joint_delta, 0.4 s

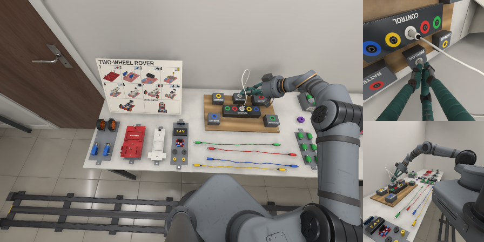R joints 29 -61 71 50 32 60 -85, 603 373 90, -7 63 -77, -94 22 27, 9. Torso joints 767. Base. Camera -17 216 781, 31 34 -89, 74 -68 0

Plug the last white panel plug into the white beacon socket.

R501499501500502498499512 B500500500
